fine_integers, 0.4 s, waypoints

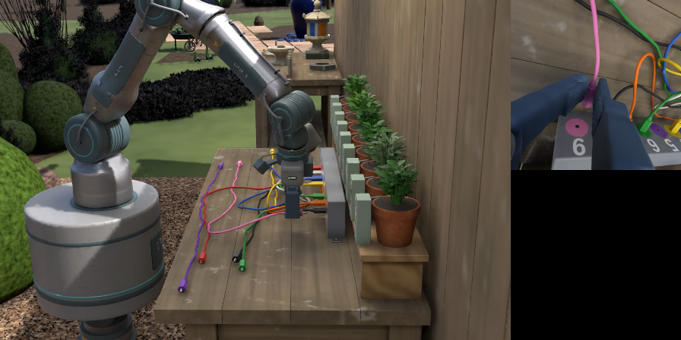R 509 -211 54, 1 22 -98, 6 97 22, 12. Base. Camera 425 -1588 610, 0 95 -31, 100 -1 -3
50946,-21073,5438,1020,31197,3483,1173,0,0,0

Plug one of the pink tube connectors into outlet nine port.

51091,-20835,5314,1010,31122,3462,36,9,-1,0
